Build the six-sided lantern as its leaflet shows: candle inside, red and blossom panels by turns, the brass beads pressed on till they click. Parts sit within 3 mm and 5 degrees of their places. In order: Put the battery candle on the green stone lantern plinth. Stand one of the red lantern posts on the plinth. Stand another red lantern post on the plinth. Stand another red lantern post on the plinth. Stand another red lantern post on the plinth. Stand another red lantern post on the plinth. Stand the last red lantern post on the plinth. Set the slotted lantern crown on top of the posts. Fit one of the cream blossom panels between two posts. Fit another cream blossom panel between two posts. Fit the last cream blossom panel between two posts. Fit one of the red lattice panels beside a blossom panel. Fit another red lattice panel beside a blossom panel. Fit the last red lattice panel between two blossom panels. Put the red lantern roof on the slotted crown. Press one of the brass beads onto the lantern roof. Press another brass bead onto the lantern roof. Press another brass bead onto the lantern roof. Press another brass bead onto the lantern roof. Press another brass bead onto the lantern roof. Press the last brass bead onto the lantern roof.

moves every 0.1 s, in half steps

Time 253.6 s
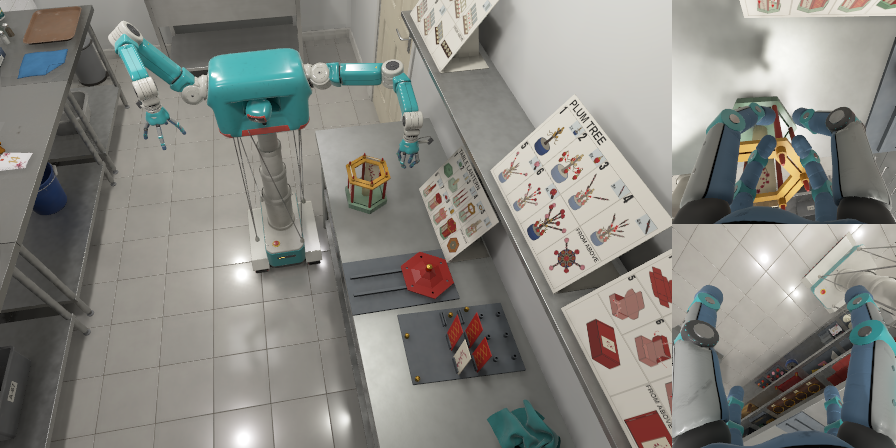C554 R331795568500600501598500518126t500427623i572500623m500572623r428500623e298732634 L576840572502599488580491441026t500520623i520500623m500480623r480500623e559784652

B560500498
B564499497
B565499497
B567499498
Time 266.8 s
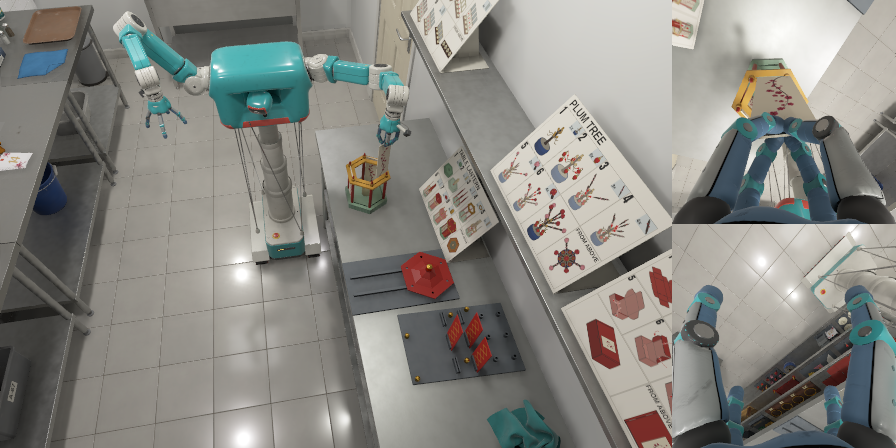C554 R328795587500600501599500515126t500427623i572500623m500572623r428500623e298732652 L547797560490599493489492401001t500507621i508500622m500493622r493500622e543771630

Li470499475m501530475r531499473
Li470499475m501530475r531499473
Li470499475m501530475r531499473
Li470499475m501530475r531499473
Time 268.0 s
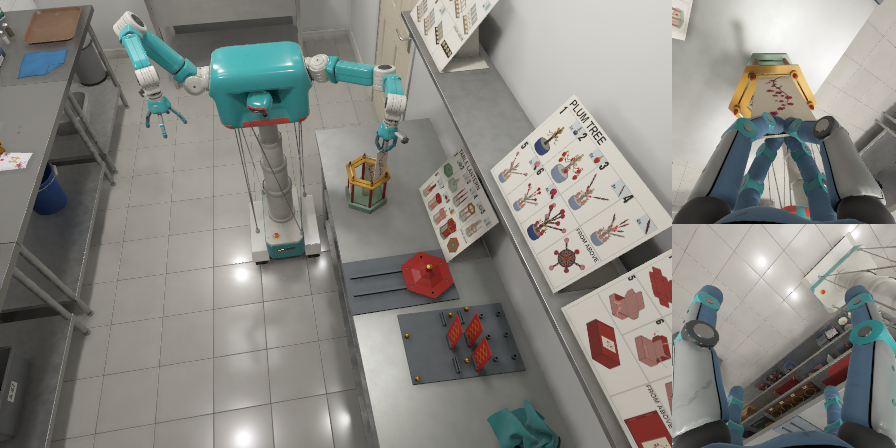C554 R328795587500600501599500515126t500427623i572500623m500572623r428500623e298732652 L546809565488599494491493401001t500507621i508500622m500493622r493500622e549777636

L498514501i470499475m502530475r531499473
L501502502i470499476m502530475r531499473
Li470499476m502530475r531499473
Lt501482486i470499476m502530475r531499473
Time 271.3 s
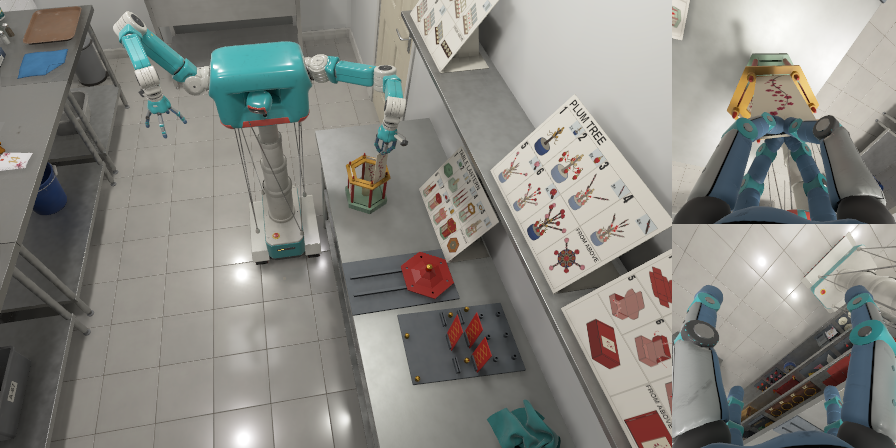C554 R328795587500600501599500515126t500427623i572500623m500572623r428500623e298732652 L546813565488599494491493401001t500507621i508500622m500493622r493500622e549779637

L500498500t501482487i470498475m502530475r531498473
Lt501482487i470498475m502530475r531498473
Lt501482488i470498475m502530475r531498473
Lt501482488i470498475m502530475r531498473
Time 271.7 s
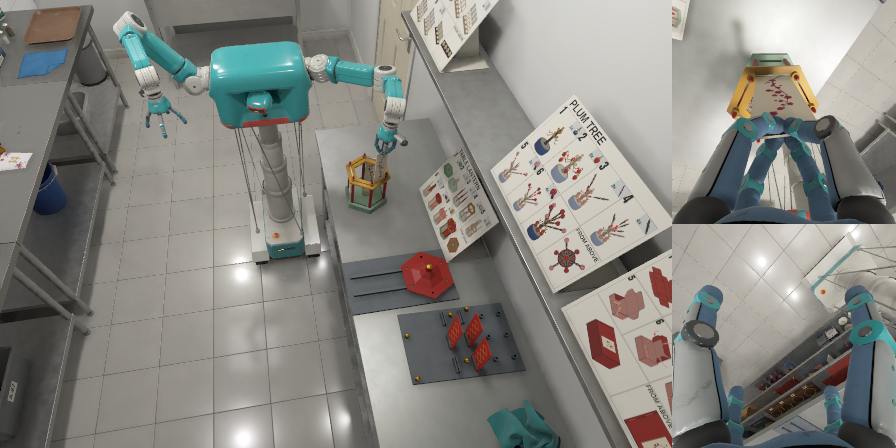C554 R328795587500600501599500515126t500427623i572500623m500572623r428500623e298732652 L546813565488599494491493401001t500507621i508500622m500493622r493500622e549779637

Lt501482488i470498475m502530475r531498473
L500494500t501482487i470498475m502530475r531498473
L500490500t501482487i470498475m502530475r531498473
L498490501t501482487i470498475m502530475r531498473
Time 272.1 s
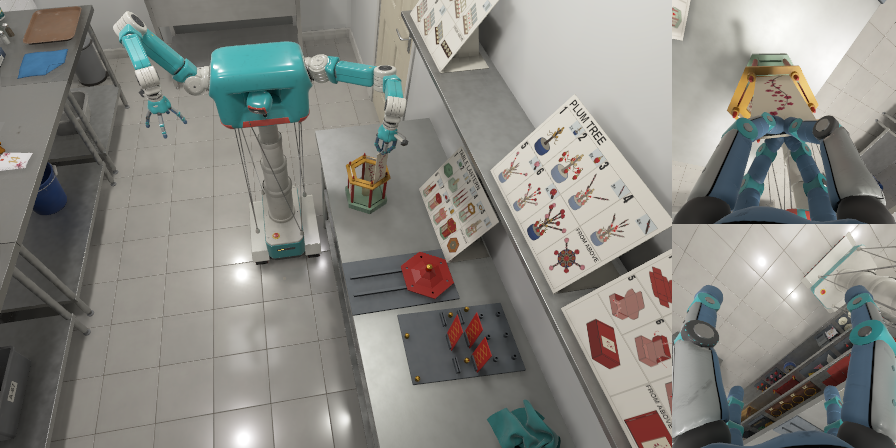C554 R328795587500600501599500515126t500427623i572500623m500572623r428500623e298732652 L546812565488599494491493401001t500507621i508500622m500493622r493500622e549778637

L500494503t501482487i470498475m502530475r531498473
Lt501482487i470498475m502530475r530498473
Lt501482487i470498475m502530475r530498473
Lt501482487i470498475m502530475r530498473
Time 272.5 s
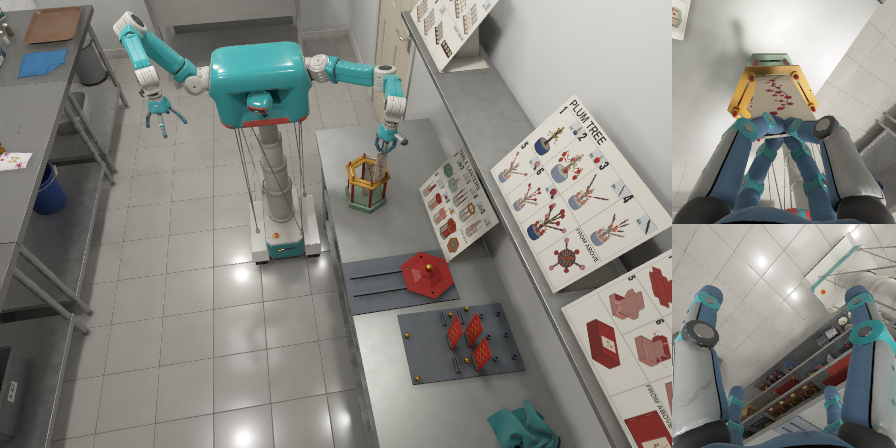C554 R328795587500600501599500515126t500427623i572500623m500572623r428500623e298732652 L546812565488599494491493401001t500507621i508500622m500493622r493500622e549778637

Lt501482487i470498475m502530475r530498473
L497498500t501482487i470498475m502530475r530498473
L497500500t501482487i470498474m502530474r530498473
L498502501t501482487i470498474m503530474r530498473
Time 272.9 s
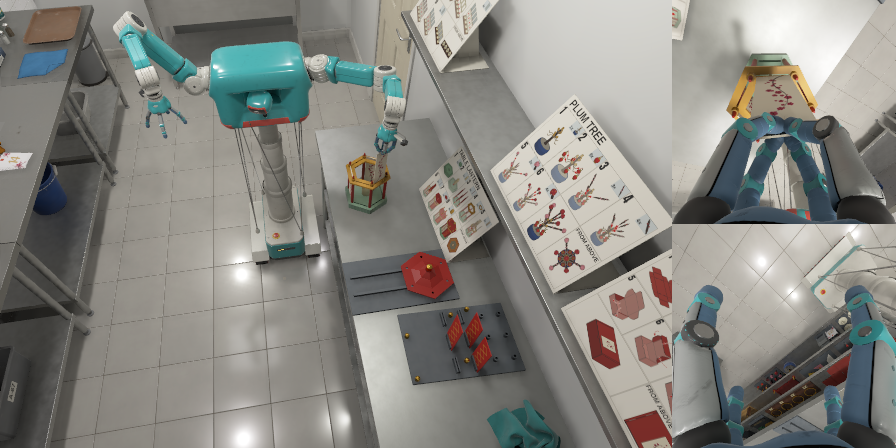C554 R328795587500600501599500515126t500427623i572500623m500572623r428500623e298732652 L546812564488599494491493401001t500507621i508500622m500493622r493500622e549778637

L500504503t501482487i470498474m503530474r530498473
L501506502t501482487i470498475m503530475r530498473
L500508500t501482487i470498475m503530475r530498473
L498496501t501482487i470498475m503530475r530498473
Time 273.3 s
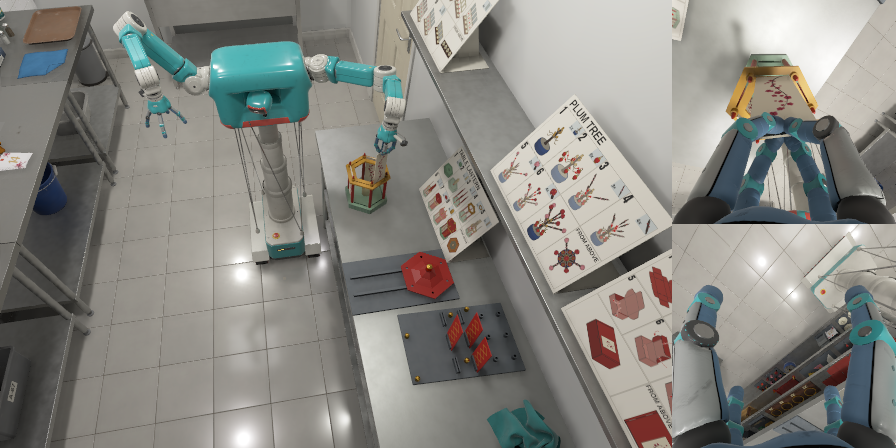C554 R328795587500600501599500515126t500427623i572500623m500572623r428500623e298732652 L546813565488599494491493401001t500507621i508500622m500493622r493500622e549779637

Lt501482487i470498475m503530474r530498473
Lt501482488i470498475m503530475r530498474
Lt501482488i470498475m503530475r530498474
Lt501482488i470498475m503530475r530498474
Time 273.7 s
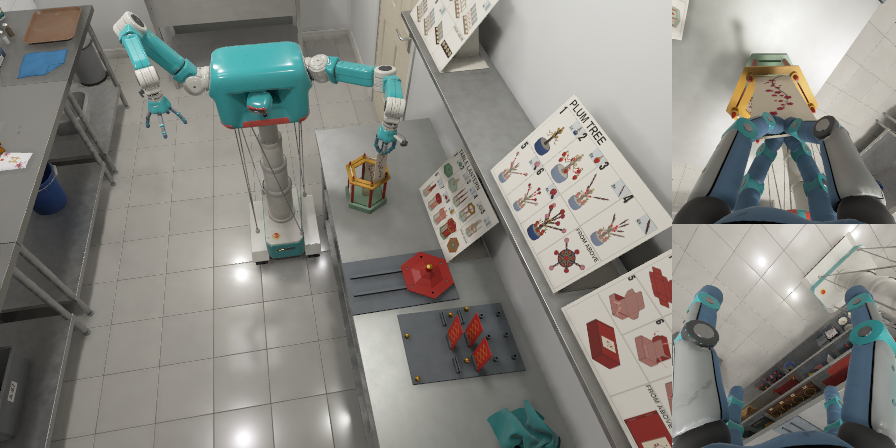C554 R328795587500600501599500515126t500427623i572500623m500572623r428500623e298732652 L546813564488599494491493401001t500508622i508500622m500493622r493500622e549779637

Lt501482487i470498475m503530475r530498474
L501496502t501482487i470498475m503530475r530498474
L501492502t501482487i470498475m503530475r530498474
L500490500t501482487i470498475m503530475r530498474
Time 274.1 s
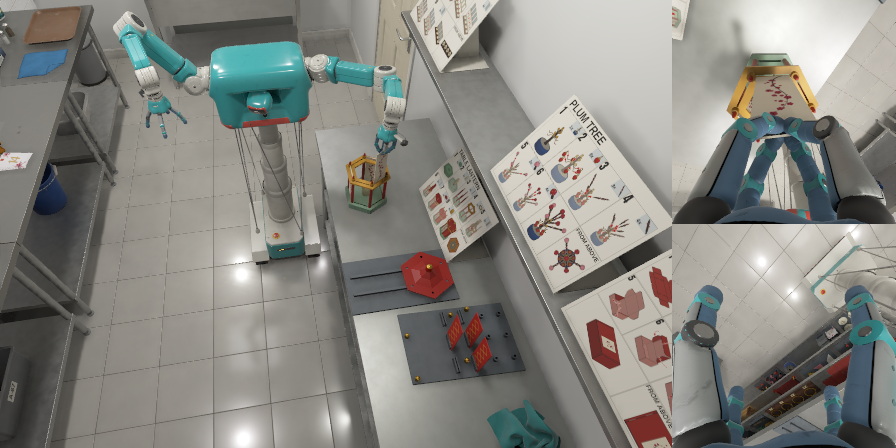C554 R328795587500600501599500515126t500427623i572500623m500572623r428500623e298732652 L546812564488599494491493401001t500507621i508500622m500493622r493500622e549778637

Lt501482487i470498474m503530474r530498473
Lt501482488i470498475m503530475r530498474
Lt501482487i470498475m503530475r530498474
Lt501482487i470498475m503530475r530498474
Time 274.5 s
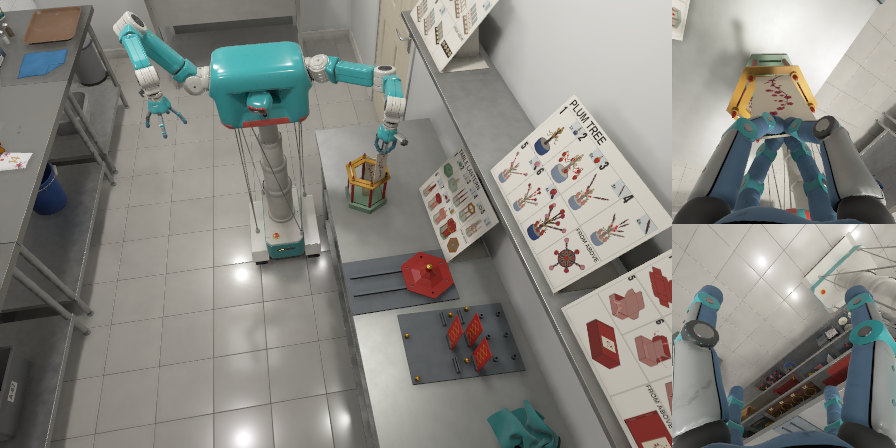C554 R328795587500600501599500515126t500427623i572500623m500572623r428500623e298732652 L546812564488599494491493401001t500507621i508500622m500493622r493500622e549778637

Lt501482488i470498475m503530475r530498474
L498498504t501482488i470498475m503530475r530498474
Lt501482488i470498475m503530475r530498474
L500500503t501482487i470498474m503530475r530498474
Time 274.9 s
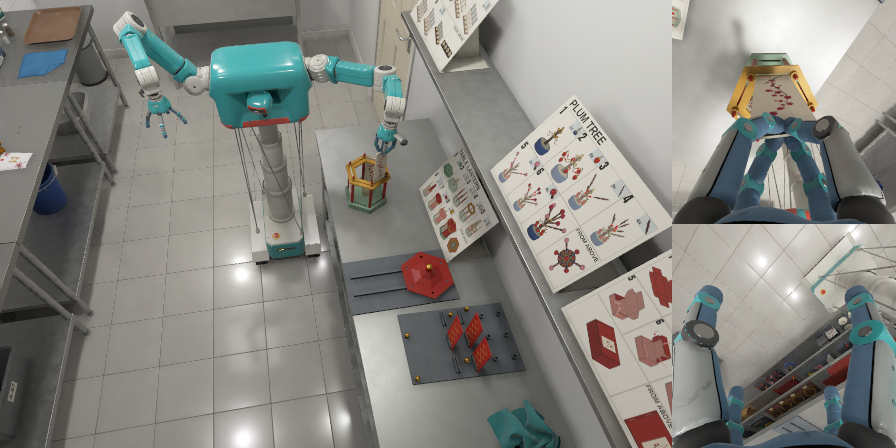C554 R328795587500600501599500515126t500427623i572500623m500572623r428500623e298732652 L546812565488599494491493401001t500508622i508500622m500493622r493500622e549778637

L501504502t501482487i470498475m503530475r530498474
L501506502t501482487i470498474m503530475r530498474
L498508501t501482487i470498475m503530475r530498474
L498498501t501482487i470498475m503530475r530498474
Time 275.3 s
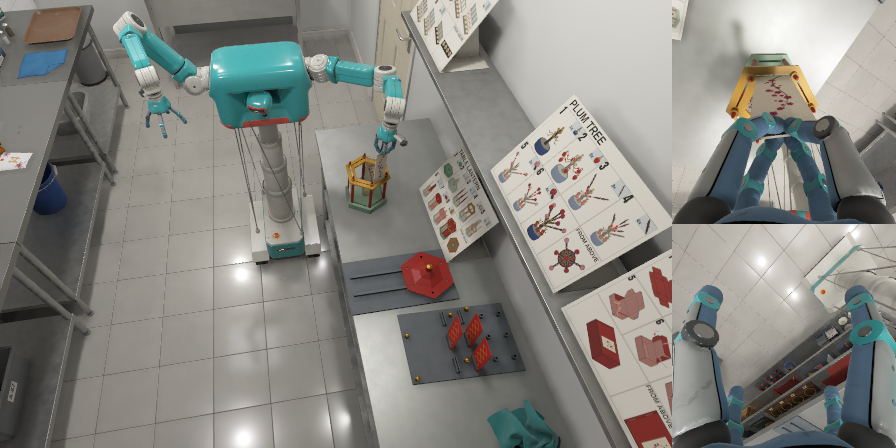C554 R328795587500600501599500515126t500427623i572500623m500572623r428500623e298732652 L546813565488599494491493401001t500507621i508500622m500493622r493500622e549779637

Lt501482487i470498475m503530475r530498474
L502498499t501482487i470498475m503530475r530498474
Lt501482487i470498475m503530475r530498474
Lt501482487i470498474m503530474r530498474
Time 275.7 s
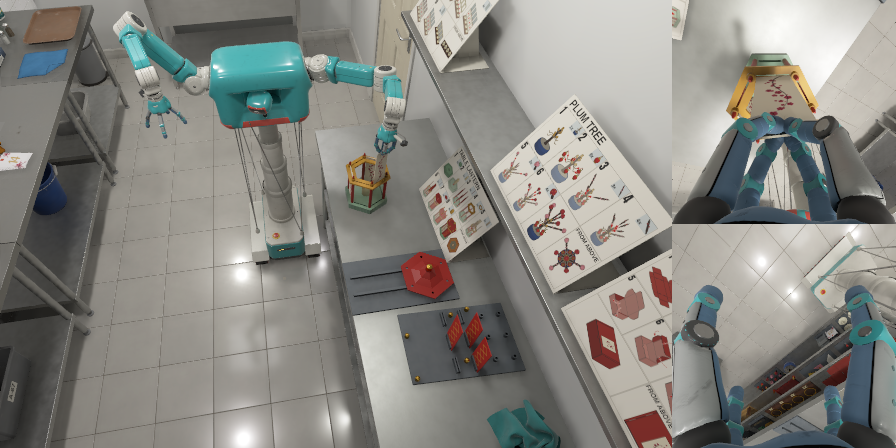C554 R328795587500600501599500516126t500427623i572500623m500572623r428500623e298732652 L546813565488599494491493401001t500507621i508500622m500493622r493500622e549779637

Lt501482487i470498474m503530474r530498474
L498496501t501482487i470498475m503530475r530498474
L498492501t501482487i470498475m503530475r530498474
L498490501t501482487i470498475m503530475r530498474
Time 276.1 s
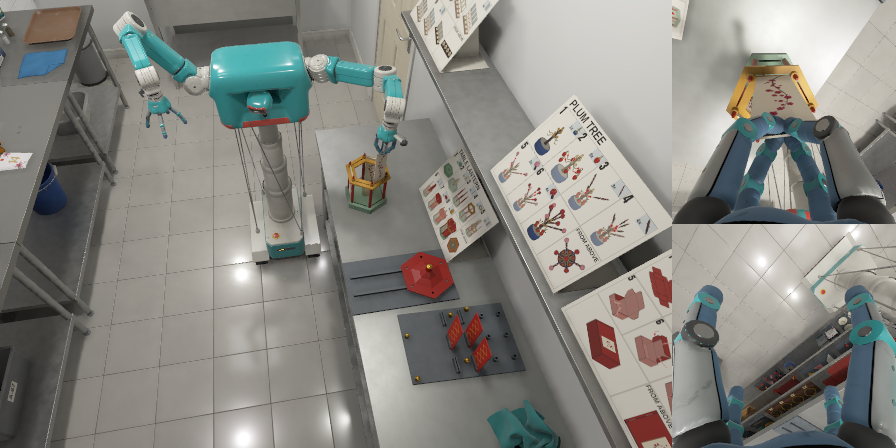C554 R328795587500600501599500515126t500427623i572500623m500572623r428500623e298732652 L546812565488599495491493401001t500507621i508500622m500493622r493500622e549779637

L500492503t501482487i470498474m503530474r530498474
Lt501482487i470498474m503530474r530498474
L501496502t501482487i470498474m503530474r530498474
Lt501482487i470498475m503530475r530498474
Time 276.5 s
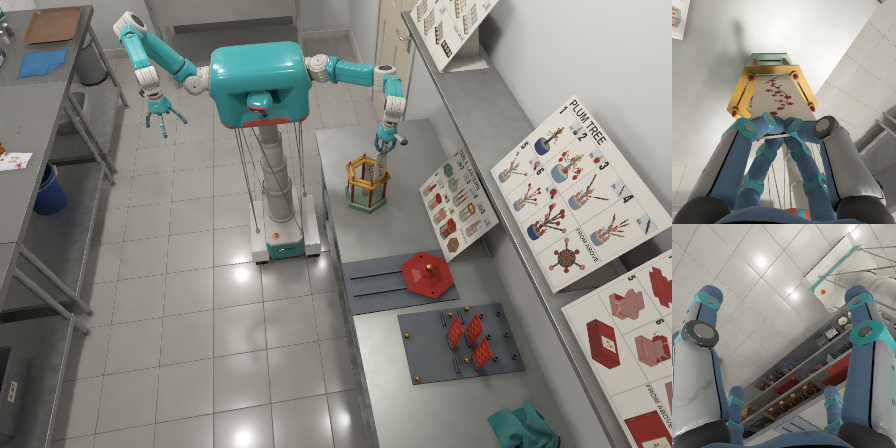C554 R328795587500600501599500516126t500427623i572500623m500572623r428500623e298732652 L546812565488599494491493401001t500507621i508500622m500493622r493500622e549778637

Lt501482487i470498475m503530475r530498474
L500498500t501482488i470498475m503530475r530498475
L500500500t501482487i470498474m503530474r530498474
Lt501482487i470498474m503530474r530498474
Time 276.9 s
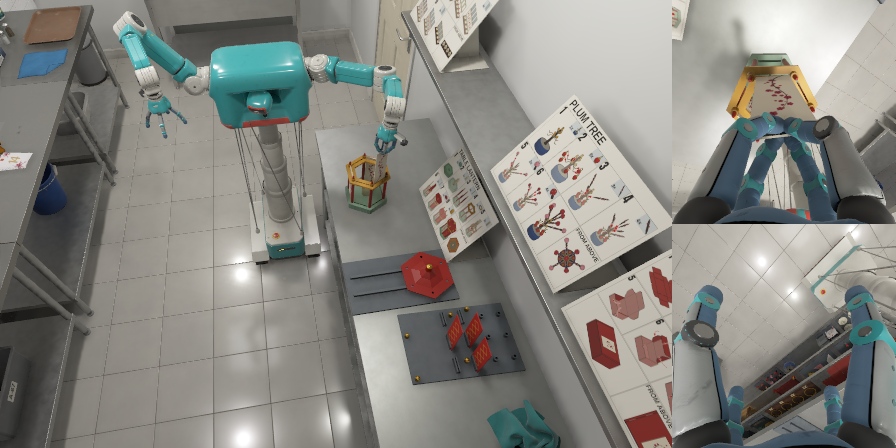C554 R328795587500600501599500516126t500427623i572500623m500572623r428500623e298732652 L546812564488599494491493401001t500507621i508500622m500493622r493500622e549778637

L498502501t501482487i470498474m503530474r530498474
L498506501t501482488i470498475m503530475r530498475
L501508502t501482488i470498475m503530475r530498475
L500498503t501482488i470498475m503530475r530498475
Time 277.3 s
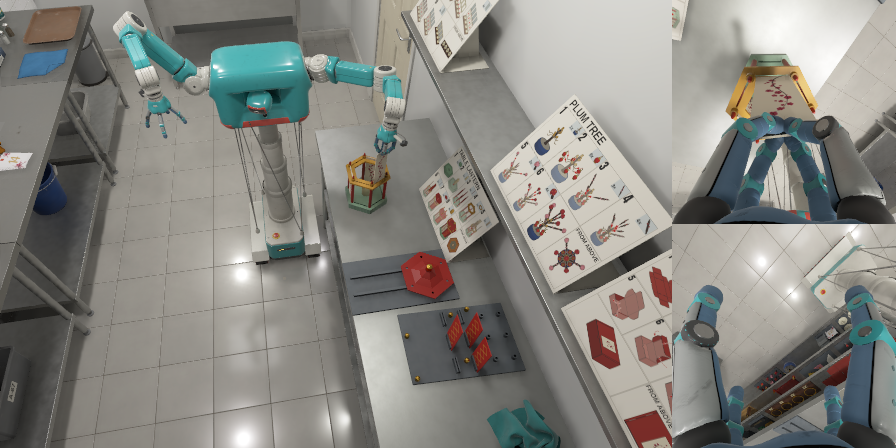C554 R328795587500600501599500516126t500427623i572500623m500572623r428500623e298732652 L546813564488599494491493401001t500507622i508500622m500493622r493500622e549779637

Lt501482488i470498475m503530475r530498475
L500498500t501482487i470498474m503530474r530498474
Lt501482487i470498474m503530474r530498474
Lt501482487i470498474m503530474r529498474
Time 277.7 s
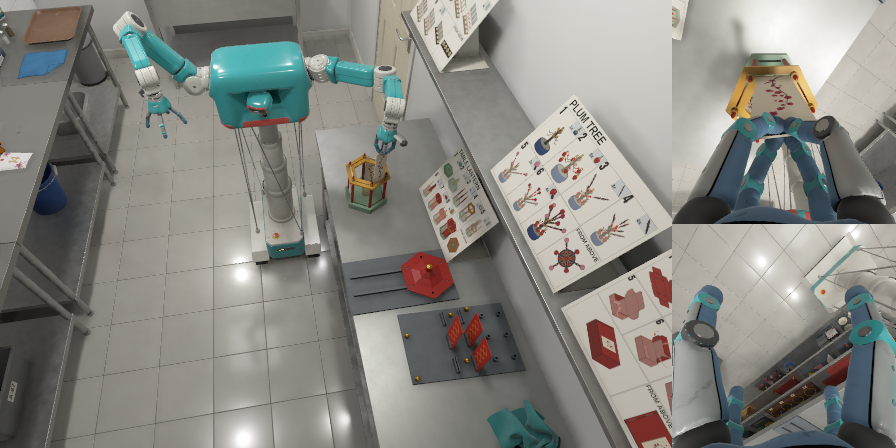C554 R328795587500600501599500516126t500427623i572500623m500572623r428500623e298732652 L546813564488599494491493401001t500507622i508500622m500493622r493500622e549779637

Lt501482488i470498475m503530475r529498475
Lt501482488i470498475m503530475r529498475
L500494500t501482488i470498475m503530475r529498475
L500490500t501482487i470498474m503530474r529498474
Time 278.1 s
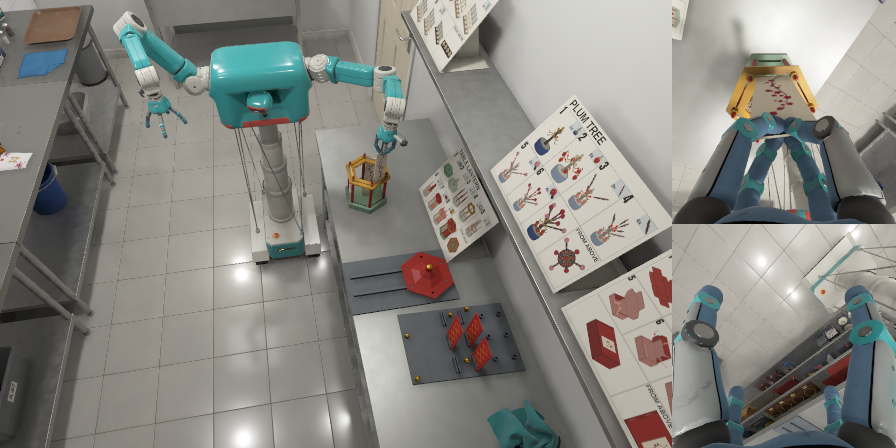C554 R328795587500600501599500516126t500427623i572500623m500572623r428500623e298732652 L546812564488599494491493401001t500507622i508500622m500493622r493500622e549779637

L501490502t501482487i470498475m503530475r529498475
Lt501482487i470498475m503530475r529498475
Lt501482487i470498475m503530475r529498475
Lt501482487i470498474m503530474r529498474
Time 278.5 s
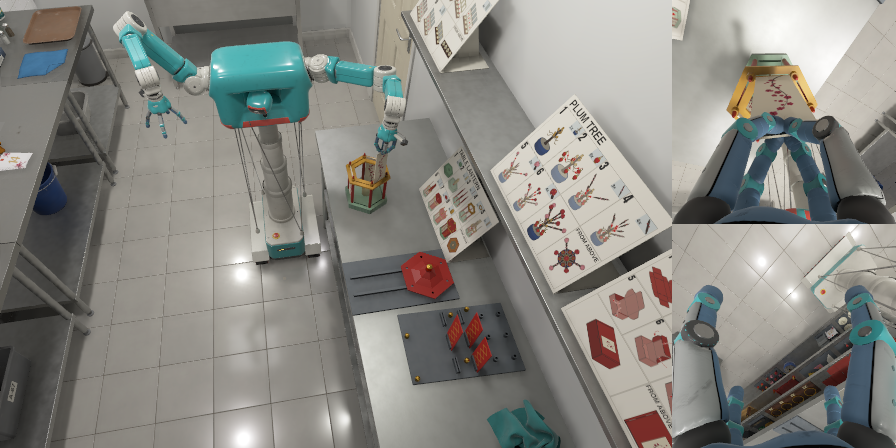C554 R328795587500600501599500516126t500427623i572500623m500572623r428500623e298732652 L546812564488599494491493401001t500507622i508500622m500493622r493500622e549778637

Lt501482487i470498474m503530474r529498474
L498498501t501482488i470498475m503530475r529498475
Lt501482487i470498475m503530475r529498475
L498500501t501482487i470498475m503530475r529498475
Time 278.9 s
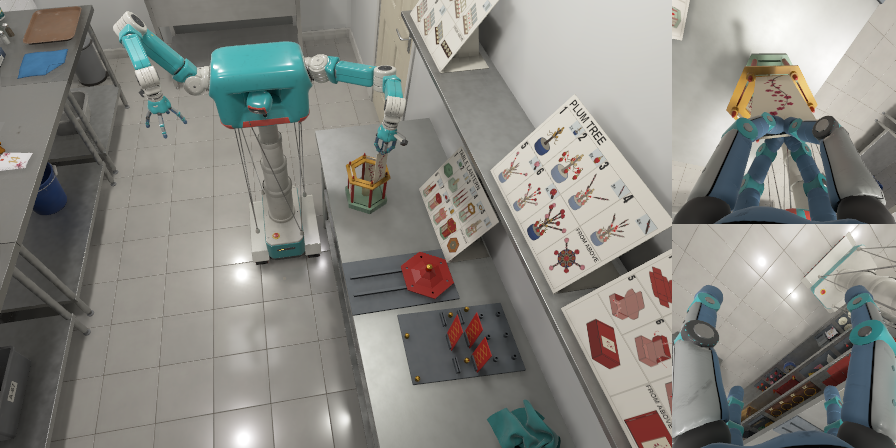C554 R328795587500600501599500516126t500427623i572500623m500572623r428500623e298732652 L546812564488599494491493401001t500507622i508500622m500493622r493500622e549778637

L498502501t501482487i470498474m503530474r529498475
L498504501t501482487i470498474m503530474r529498475
L500506503t501482487i470498474m503530474r529498475
L500508503t501482487i470498475m503530475r529498475
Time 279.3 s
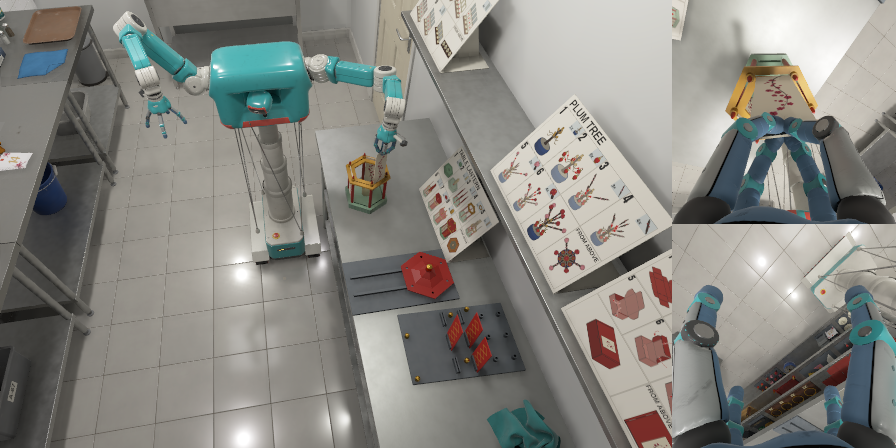C554 R328795587500600501599500516126t500427623i572500623m500572623r428500623e298732652 L546813564488599494491493401001t500507621i508500622m500493622r493500622e549779637

L500496500t501483487i470498475m503530475r529498475
L500496500t501483487i470498475m503530475r529498475
Lt501483487i470498474m503530474r529498475
Lt501483488i470498475m504530475r529498476
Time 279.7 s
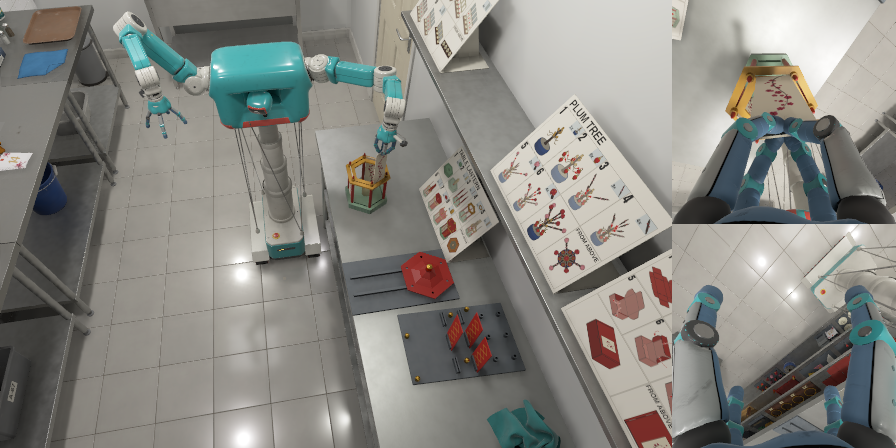C554 R328795587500600501599500516126t500427623i572500623m500572623r428500623e298732652 L546813564488599495491493401001t500507621i508500622m500493622r493500622e549779637

Lt501483488i470498475m504530475r529498475
Lt501483488i470498475m504530475r529498475
L501496502t501483488i470498474m504530474r529498475
L501492502t501483488i470498474m504530474r529498475
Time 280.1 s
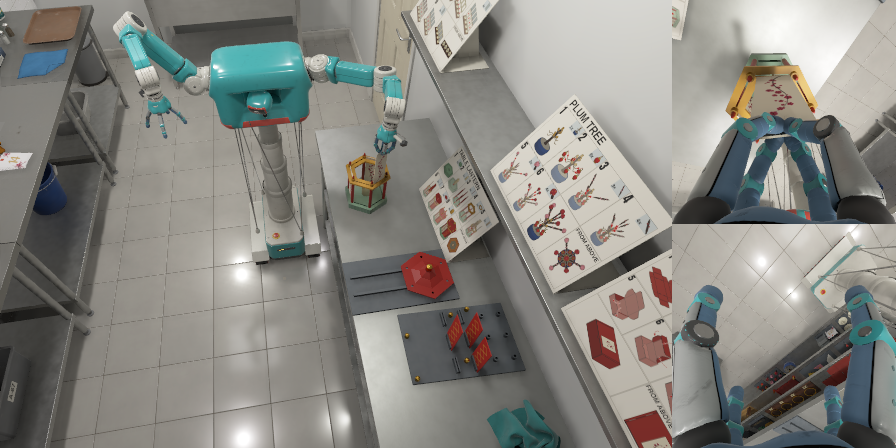C554 R328795587500600501599500516126t500427623i572500623m500572623r428500623e298732652 L546812564488599495491493401001t500507621i508500622m500493622r493500622e549779637

L498490501t501483488i470498474m504530474r529498475
L498492501t501483488i470498474m504530474r529498475
Lt501483488i470498474m504530474r529498475
Lt501483488i470498474m504530474r529498475
Lt501483488i470498474m504530474r529498475
Lt501483488i470498474m504530474r529498475
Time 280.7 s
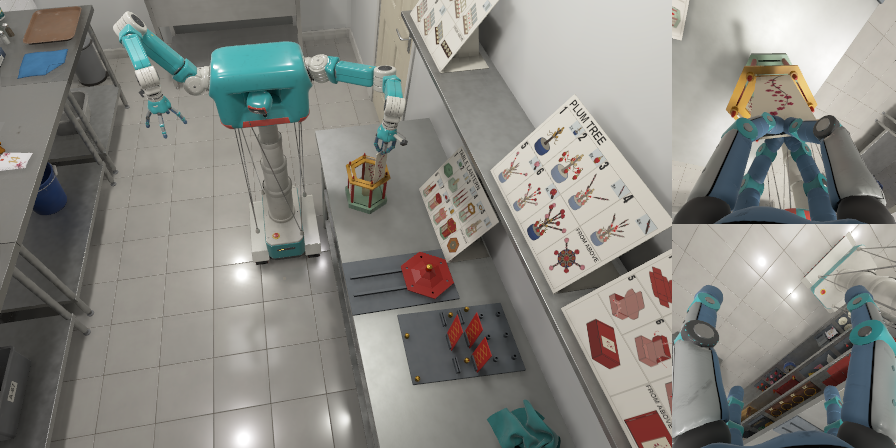C554 R328795587500600501599500516126t500427623i572500623m500572623r428500623e298732652 L546812564488599494491493401001t500507621i508500622m500493622r493500622e549778637

L501498504t501483488i470498474m504530474r529498475
L502500503t501483488i470498474m504530474r529498475
L501502502t501483488i470498474m504530474r529498475
L498504501t501483488i470498474m504530474r529498475
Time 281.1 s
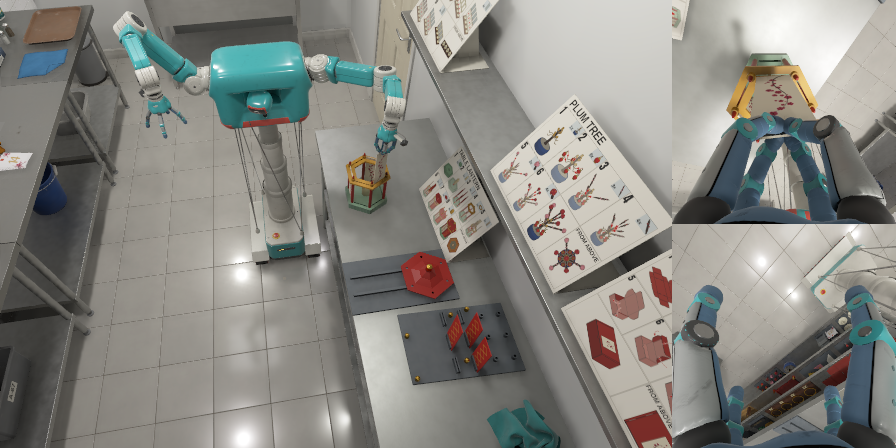C554 R328795587500600501599500516126t500427623i572500623m500572623r428500623e298732652 L546812564488599494491493401001t500507621i508500622m500493622r493500622e549779637

L498506501t501483488i470498474m504530474r529498475
L501508502t501483488i470498474m504530474r529498475
L500496503t501483488i470498474m504530474r529498475
L501496502t501483488i470498474m504530474r529498475
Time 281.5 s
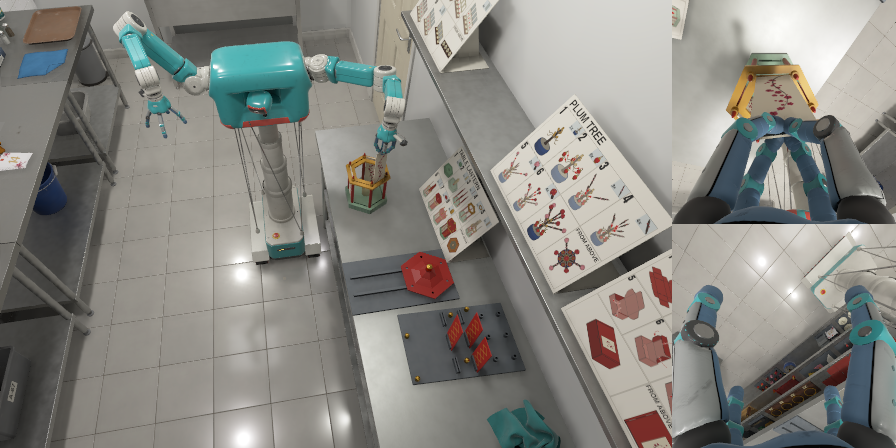C554 R328795587500600501599500516126t500427623i572500623m500572623r428500623e298732652 L546812565488599494491493401001t500507621i508500622m500493622r493500622e549779637

Lt501483488i470498474m504530474r529498475
Lt501483488i470498474m504530474r529498475
Lt501483488i470498474m504530474r529498475
Lt501483488i470498474m504530474r529498475
Lt501483488i470498474m504530474r529498475
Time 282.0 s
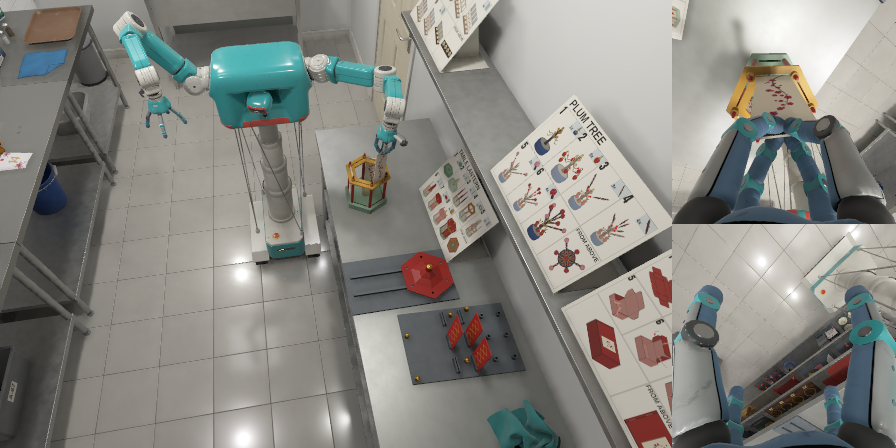C554 R328795587500600501599500516126t500427623i572500623m500572623r428500623e298732652 L546813565488599494491493401001t500507621i508500622m500493622r493500622e549779637

L500492500t501483488i470498474m504530474r529498475
L498490501t501483488i470498474m504530474r529498475
L500492503t501483488i470498474m504530474r529498475
Lt501483488i470498474m504530474r529498475
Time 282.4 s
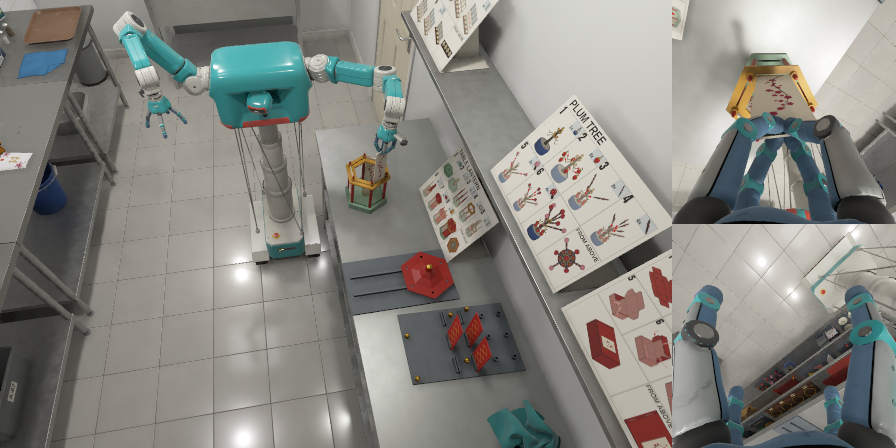C554 R328795587500600501599500516126t500427623i572500623m500572623r428500623e298732652 L546812565488599494491493401001t500507621i508500622m500493622r493500622e549778637

Lt501483488i470498474m504530474r529498475
Lt501483489i470498474m504530474r529498476
L498498501t501483489i470498474m504530474r529498476
L498500501t501483489i470498474m504530474r529498476
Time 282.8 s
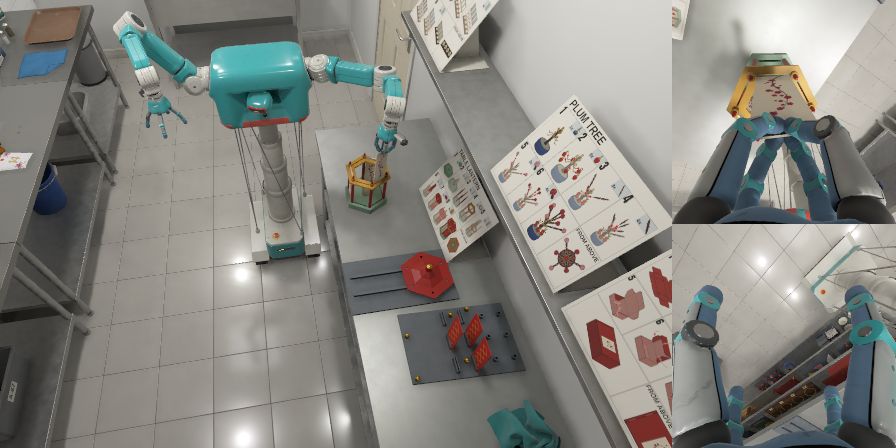C554 R328795587500600501599500516126t500427623i572500623m500572623r428500623e298732652 L546812564488599494491493401001t500508621i508500622m500493622r493500622e549778637

L498504501t501483488i470498474m504530474r529498476
L498506501t501483488i470498474m504530474r529498476
L500508500t502483488i470498474m504530474r529498476
L500498503t502483488i470498474m504530474r529498476
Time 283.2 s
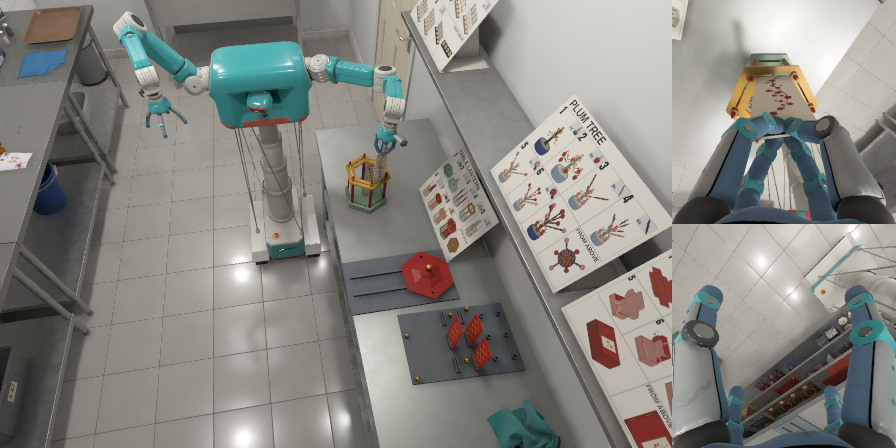C554 R328795587500600501599500516126t500427623i572500623m500572623r428500623e298732652 L546813564488599494491493401001t500507621i508500622m500493622r493500622e549779637

Lt502483488i470498474m504530474r529498476
L502498499t502483488i470498474m504530474r529498476
Lt502483488i470498474m504530474r528498476
Lt502483488i470498474m504530474r528498476
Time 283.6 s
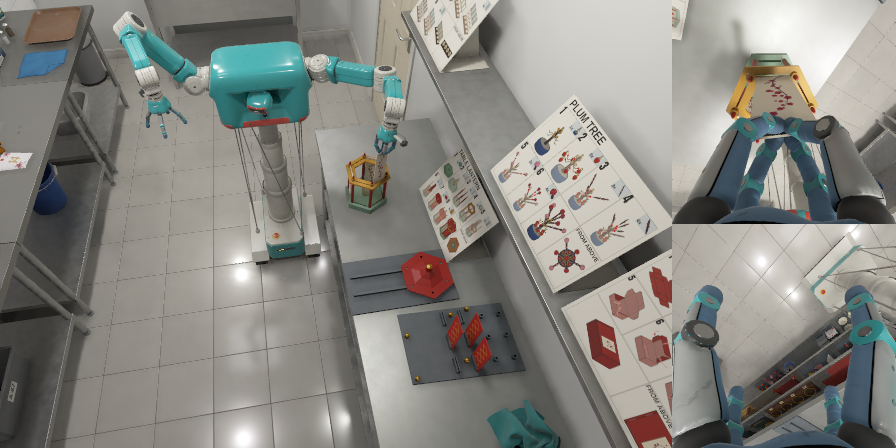C554 R328795587500600501599500516126t500427623i572500623m500572623r428500623e298732652 L546813564488599494491493401001t500507621i508500622m500493622r493500622e549779637

Lt502483488i470498474m504530474r528498476
Lt502483488i470498474m504530474r528498476
Lt502483488i470498474m504530474r528498476
L498494501t502483488i470498474m504530474r528498476
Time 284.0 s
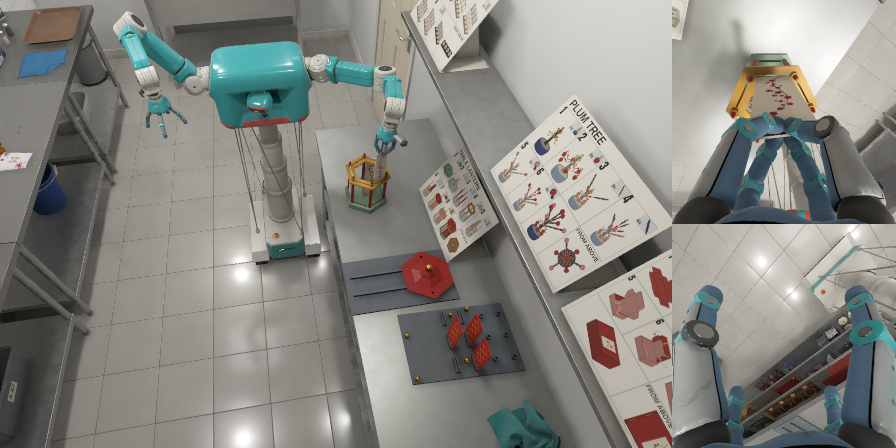C554 R328795587500600501599500516126t500427623i572500623m500572623r428500623e298732652 L546813564488599494491493401001t500507621i508500622m500493622r493500622e549779637

L500490503t502483488i470498474m504530474r528498476
L500490503t502483488i470498474m504530474r528498476
Lt502483488i470498474m504530474r528498476
Lt502483488i470498474m504530474r528498476
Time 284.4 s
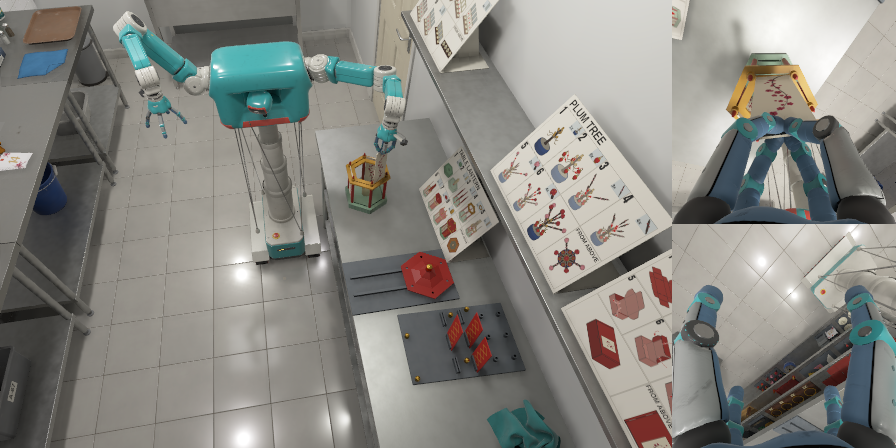C554 R328795587500600501599500516126t500427623i572500623m500572623r428500623e298732652 L546812565488599494491493401001t500507621i508500622m500493622r493500622e549778637

Lt502483488i470498474m504530474r528498476
L500496500t502483488i470498474m504530474r528498476
Lt502483488i470498474m504530474r528498476
L499498498t502483488i470498474m504530474r528498476
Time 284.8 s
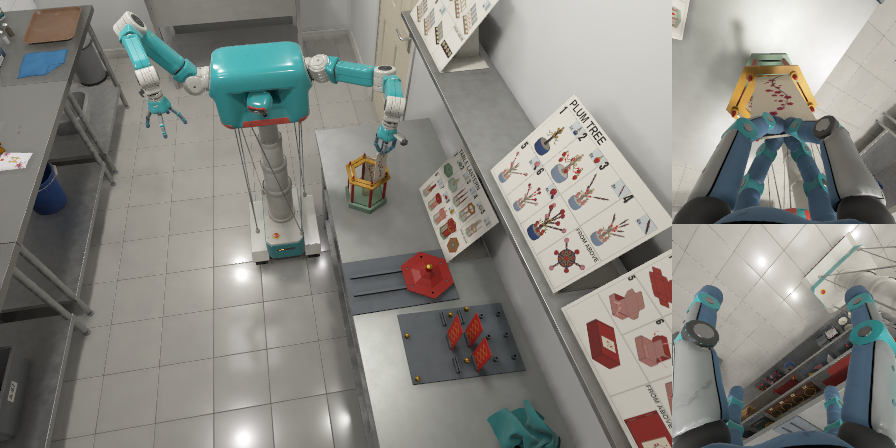C554 R328795587500600501599500516126t500427623i572500623m500572623r428500623e298732652 L546811564488599494491493401001t500507621i508500622m500493622r493500622e549778637

L499502498t502483488i470498474m504530474r528498476
L500504500t502483488i470498474m504530474r528498476
L501506502t502483488i470498474m504530474r528498476
L501506502t502483488i470498474m504530474r528498476
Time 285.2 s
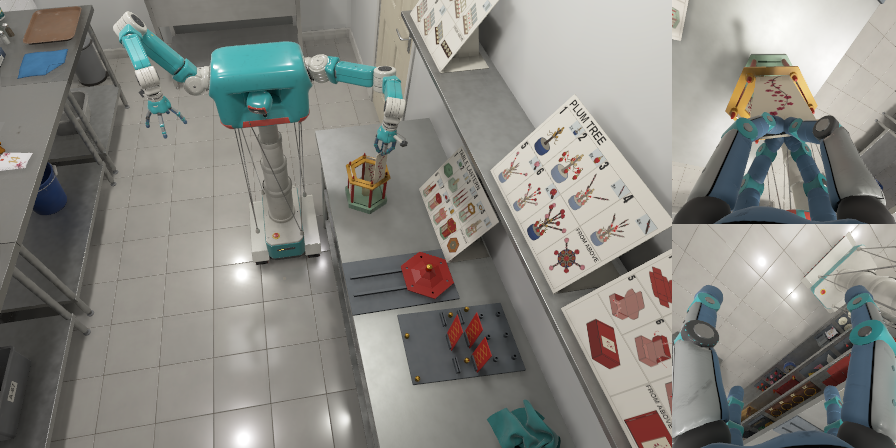C554 R328795587500600501599500516126t500427623i572500623m500572623r428500623e298732652 L546813564488599494491493401001t500507621i508500622m500493622r493500622e549779636

L500496503t502483488i470498474m504530474r528498476
Lt502483488i470498474m504530474r528498476
L500498500t502483488i470498474m504530474r528498476
Lt502483488i470498474m504530474r528498476
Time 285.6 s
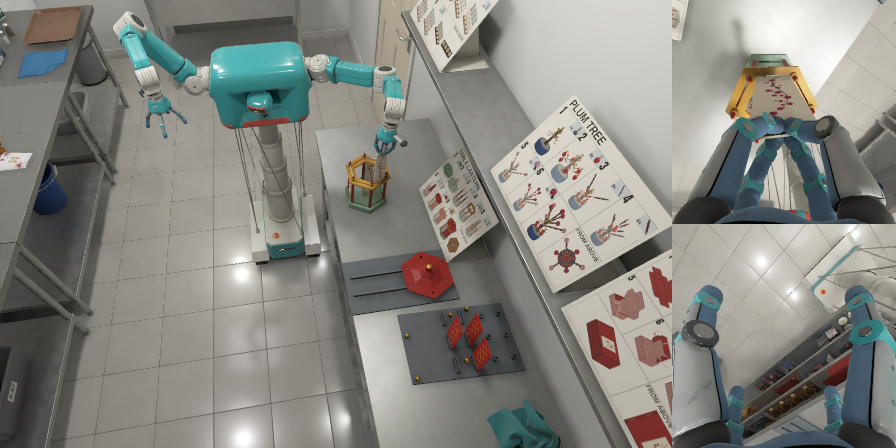C554 R328795587500600501599500516126t500427623i572500623m500572623r428500623e298732652 L546813564488599494491493401001t500507621i508500622m500493622r493500622e549779636

Lt502483489i470498474m504530474r528498477
Lt502483489i470498474m504530474r528498477
Lt502483489i470498474m504530474r528498477
L501494502t502483488i469498474m504530474r528498477
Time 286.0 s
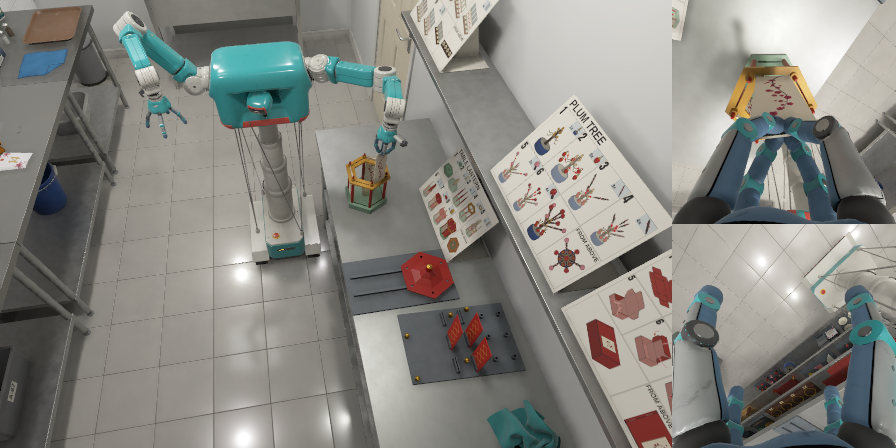C554 R328795587500600501599500516126t500427623i572500623m500572623r428500623e298732652 L546813564488599494491493401001t500507622i508500622m500493622r493500622e549779636

L501490502t502483488i469498474m504530474r528498477
L498490501t502483488i469498474m504530474r528498477
L498494501t502483488i469498474m504530474r528498477
Lt502483488i469498474m504530474r528498477
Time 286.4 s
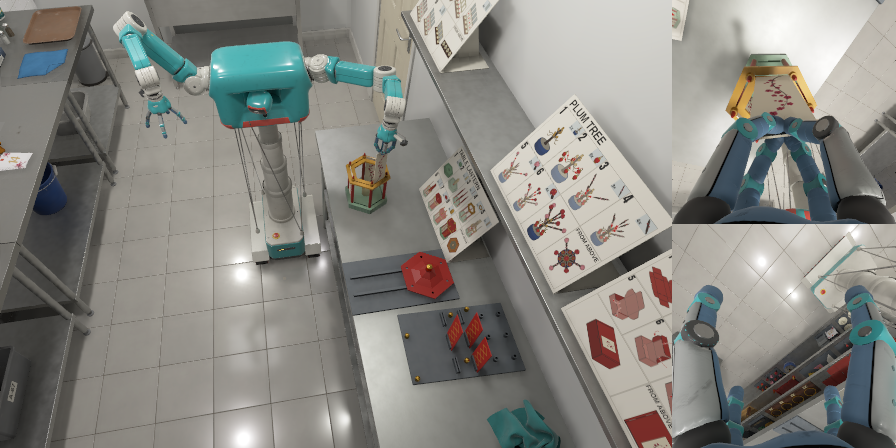C554 R328795587500600501599500516126t500427623i572500623m500572623r428500623e298732652 L546812564488599494491493401001t500507622i508500622m500493622r493500622e549778636

Lt502483488i469498474m504530474r528498477
Lt502483488i469498474m504530474r528498477
Lt502483488i469498474m504530474r528498477
L498498504t502483488i469498474m504530474r528498477
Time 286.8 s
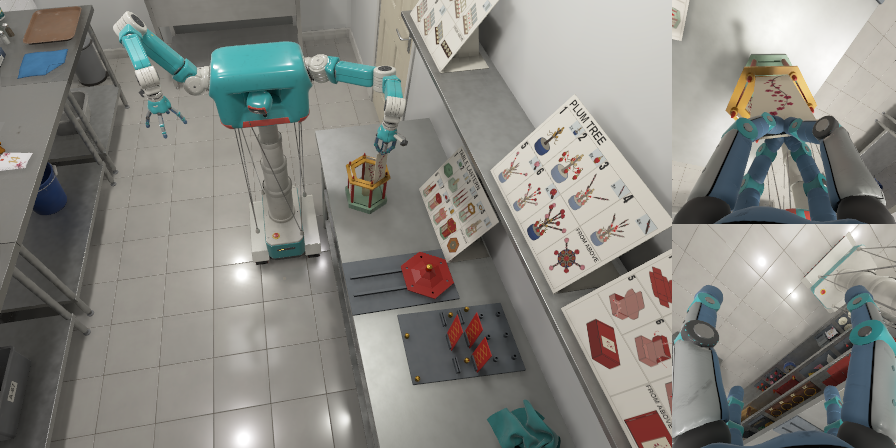C554 R328795587500600501599500516126t500427623i572500623m500572623r428500623e298732652 L546812564488599494491493401001t500507621i508500622m500493622r493500622e549778636

L498500504t502483488i469498474m504530474r528498477
L500502503t502483488i469498474m504530474r528498477
L501504502t502483488i469498474m505530474r528498477
L501506502t502483488i469498474m505530474r528498477
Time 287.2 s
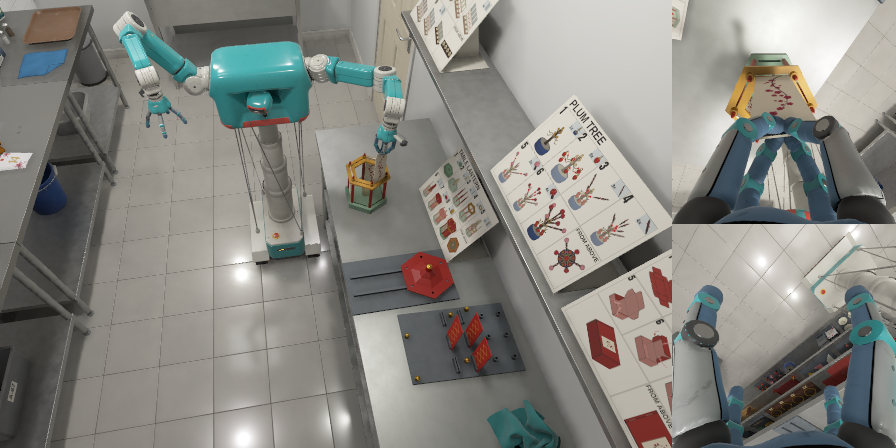C554 R328795587500600501599500516126t500427623i572500623m500572623r428500623e298732652 L546813564488599494491493401001t500507621i508500622m500493622r493500622e549779637

L500508503t502483488i469498474m505530474r528498477
L498496501t502483488i469498474m505530474r528498477
L500496500t502483488i469498474m505530474r528498477
Lt502483488i469498473m505530474r528498477
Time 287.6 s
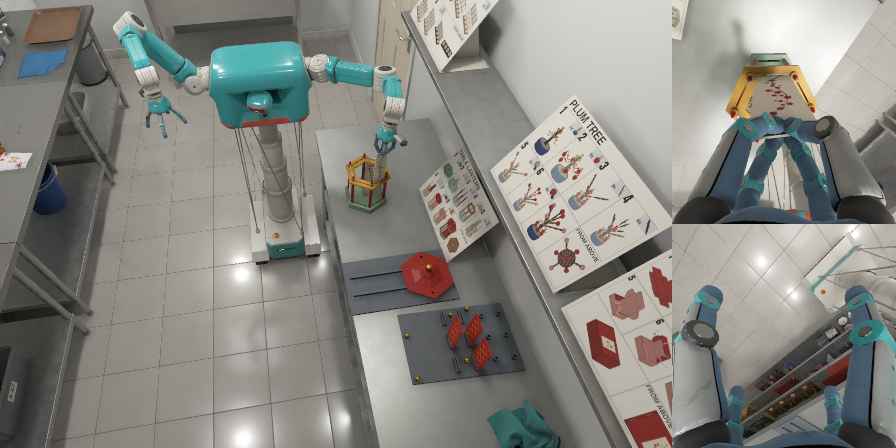C554 R328795587500600501599500516126t500427623i572500623m500572623r428500623e298732652 L546812564488599494491493401001t500507621i508500622m500493622r493500622e549779637

Lt502483488i469498473m505530474r528498477
Lt502483488i469498473m505530474r528497477
Lt502483488i469498473m505530474r528497477
L501496502500502500500t502483488i469498473m505530474r528497477
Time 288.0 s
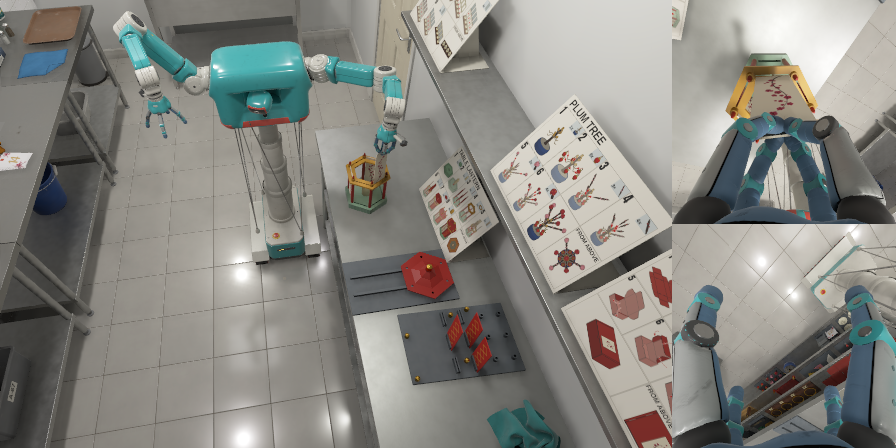C554 R328795587500600501599500516126t500427623i572500623m500572623r428500623e298732652 L546813564488599494491493401001t500507621i508500622m500493622r493500622e549779637

L501490502500504500500t502483488i469498473m505530474r528497477
L501486502497504500500t502483488i469498473m505530474r528497477
Lt502483488i469498473m505530474r528497477
L502496503t502484488i469498473m505530474r528497477
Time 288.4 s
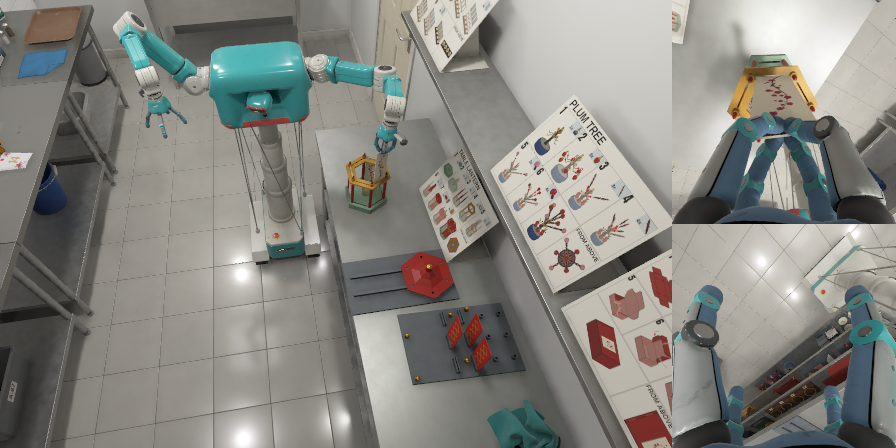C554 R328795587500600501599500516126t500427623i572500623m500572623r428500623e298732652 L546811564488599494489492401001t500507621i508500622m500493622r493500622e549778637

Lt502484488i469498473m505530474r528497477
Lt502484488i469498473m505530474r528497477
L498500501t502484488i469498473m505530474r528497477
L498504501t502484489i469498473m505530474r528497477
